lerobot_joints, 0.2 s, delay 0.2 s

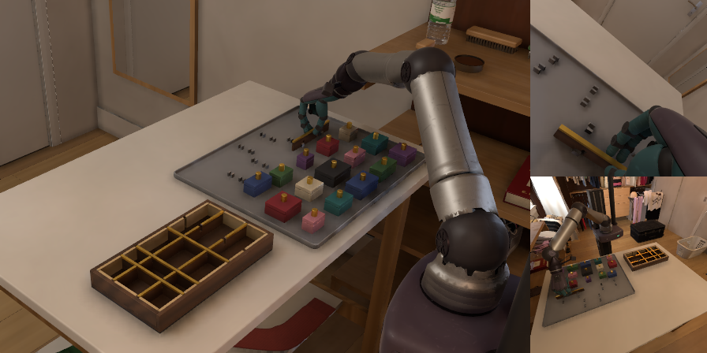R joints 51 60 4 51 29 44 -58, 587 -481 41, 0 0 -100, 99 -15 0, 9, tips 15 34 124, 24 58 126, 6 58 126, -10 40 66, -21 39 60. Torso joints 585. Base. Camera -55 990 880, 39 -75 -53, -87 -50 6
{"j1.pos": 51.3, "j2.pos": 60.3, "j3.pos": 4.5, "j4.pos": 50.7, "j5.pos": 29.2, "j6.pos": 44.0, "j7.pos": -58.2, "grip.pos": 9, "thumb_x.pos": 14.9, "thumb_y.pos": 34.2, "thumb_z.pos": 124.3, "index_x.pos": 23.5, "index_y.pos": 57.8, "index_z.pos": 125.8, "middle_x.pos": 6.3, "middle_y.pos": 58.4, "middle_z.pos": 125.6, "ring_x.pos": -10.0, "ring_y.pos": 39.8, "ring_z.pos": 65.8, "little_x.pos": -21.0, "little_y.pos": 38.8, "little_z.pos": 59.7, "t1.pos": 585.0, "forward.pos": 0.0, "left.pos": 0.0, "turn_left.pos": 0.0}

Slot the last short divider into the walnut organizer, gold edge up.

{"j1.pos": 51.3, "j2.pos": 60.7, "j3.pos": 4.5, "j4.pos": 51.0, "j5.pos": 29.2, "j6.pos": 43.0, "j7.pos": -58.4, "grip.pos": 0, "thumb_x.pos": 14.9, "thumb_y.pos": 38.2, "thumb_z.pos": 123.5, "index_x.pos": 23.7, "index_y.pos": 52.5, "index_z.pos": 125.1, "middle_x.pos": 6.3, "middle_y.pos": 53.7, "middle_z.pos": 124.9, "ring_x.pos": -10.0, "ring_y.pos": 40.0, "ring_z.pos": 65.9, "little_x.pos": -20.9, "little_y.pos": 39.2, "little_z.pos": 59.5, "t1.pos": 585.0, "forward.pos": 0.1, "left.pos": 0.0, "turn_left.pos": 0.0}
